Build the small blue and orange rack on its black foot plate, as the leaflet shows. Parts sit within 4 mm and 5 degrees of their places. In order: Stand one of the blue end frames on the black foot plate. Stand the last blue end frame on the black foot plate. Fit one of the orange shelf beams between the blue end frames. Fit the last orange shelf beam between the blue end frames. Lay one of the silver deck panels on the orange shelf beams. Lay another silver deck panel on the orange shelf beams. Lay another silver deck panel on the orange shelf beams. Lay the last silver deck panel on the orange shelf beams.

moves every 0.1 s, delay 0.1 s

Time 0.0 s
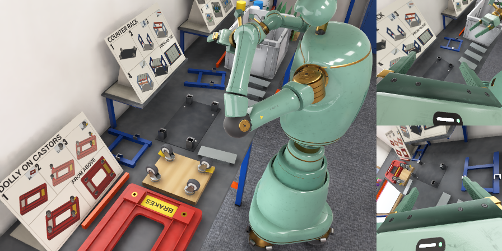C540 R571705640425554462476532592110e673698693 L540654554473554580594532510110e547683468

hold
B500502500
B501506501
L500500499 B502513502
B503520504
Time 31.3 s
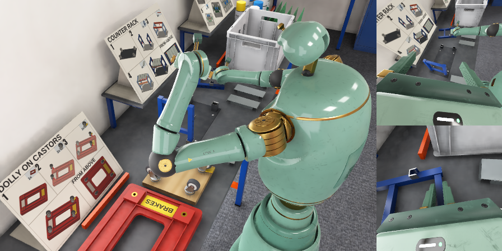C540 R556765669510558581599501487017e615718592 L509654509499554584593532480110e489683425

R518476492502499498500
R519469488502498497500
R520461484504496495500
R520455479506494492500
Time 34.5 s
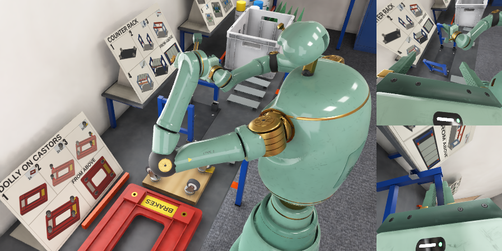C540 R518699605449500586500400500017e606699599 L509654509499554584593532480110e489683425

hold
hold
hold
R501498499
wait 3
R500502500500500500500
R500505501499500500500
R500507501498500500500
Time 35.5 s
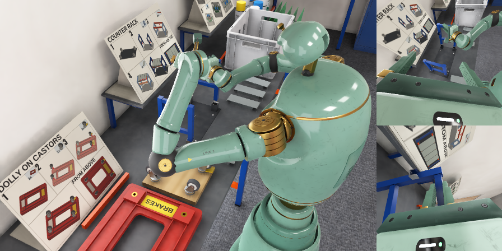C540 R518700605449500586500400500017e606699599 L509654509500554584593532480110e489683425

R500507501
R500508500
R501508500
R501509500
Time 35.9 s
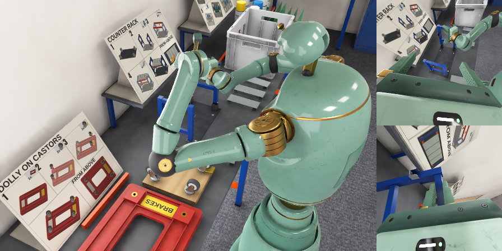C540 R518703605449501586500400502017e606701599 L509654509500554584593532480110e489683425

R501509500
R500510499
R501511499
R501512500
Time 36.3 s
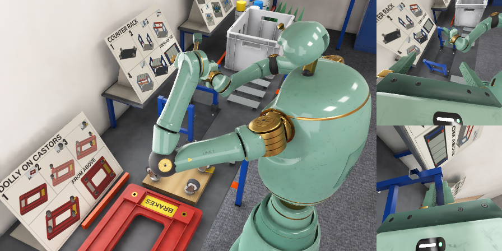C540 R518708605449501586501400502017e606702598 L509654509499554584593532480110e489683425

R501511500
R501509500
R501508500
R501506500
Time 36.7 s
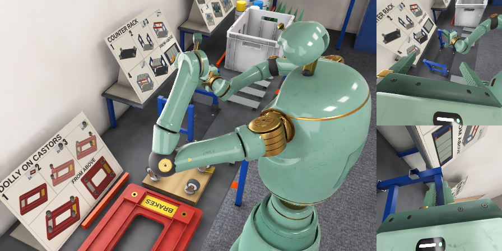C540 R518713605449502586501400502017e607704597 L509654509499554584593532480110e489683425

R501504499
hold
hold
hold
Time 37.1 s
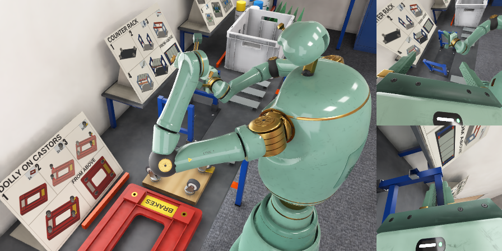C540 R518714605449501586501400502017e606705597 L509654509500554584593532480110e489683425

R500499500
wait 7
R501499500500500500518
hold
hold
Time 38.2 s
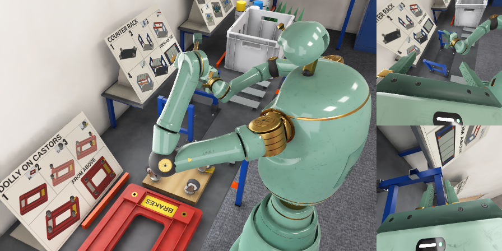C540 R518714605449501586501400502035e606705597 L509654509499554584593532480110e489683425

R500500499
R501498499
R504492495
R507483491 L499501498499500500460
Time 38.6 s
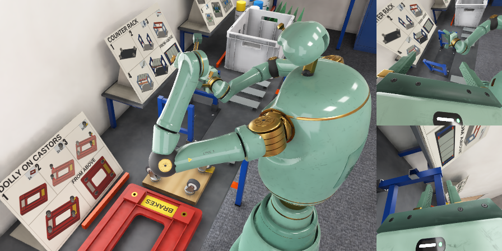C540 R518713604449501586500400502035e607705597 L509654509500554584593532480110e489683425

R510475486499500500500 L493509494497501500460
R511468483 L486518490494501499460
R514461480499500501500 L478526485492501499460
R519457481499500502500 L473531481492501499460
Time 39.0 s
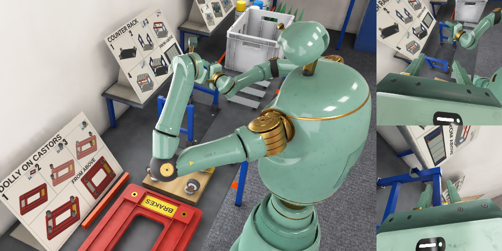C540 R523701598449503586500400504036e607705597 L504661506501560580593530476041e491685419

R526457491497501503500 L468536478491502499486
R532462504495502504500 L465541476490502498500e515509470
R539470523492502506500 L462545474489502498500
R545479537491502507500 L460547473489502499500
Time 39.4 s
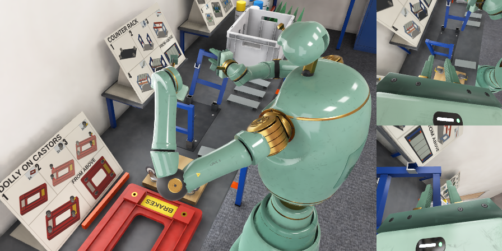C540 R536686599450507586506401512036e613707599 L489677496505569572592524470027e498689406

R549487547490502507500 L459547472489501499500
R550494549490503507500 L459548471489501499500
R549499549490503507500 L458548471489502499500
R547504547491502506500 L457548471489502499500
